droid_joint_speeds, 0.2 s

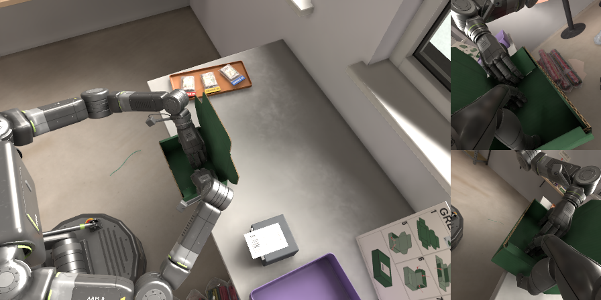R joints 82 27 -57 72 94 -83 -53, 587 -94 791, 0 0 -100, -2 100 0, 48, tips 15 26 123, 21 86 125, 4 90 125, -12 97 122, -27 89 109. L joints 79 21 -53 69 86 -81 -49, 601 59 777, 1 -1 -100, -6 100 -1, 68, tips 15 -4 124, 21 -89 125, 4 -85 125, -12 -87 121, -27 -89 109. Torso joints 147. Base. Camera 480 -507 1817, 21 45 -87, 92 -40 1

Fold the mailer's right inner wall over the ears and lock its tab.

[0.00, 0.00, 0.00, 0.00, 0.00, 0.00, 0.00, 0.69, 0.001, 0.015, -0.005, 0.000, -0.008, 0.000, 0.000, -0.007, 0.000, 0.000, -0.005, 0.000, 0.001, -0.005, 0.000, 0.00, 0.00, 0.00, 0.00, 0.00, 0.00, 0.00, 0.44, 0.000, 0.020, 0.000, 0.000, -0.010, -0.002, 0.000, -0.005, 0.004, 0.000, 0.000, 0.000, 0.000, 0.000, 0.000, 0.000, 0.000, 0.000, 0.00]
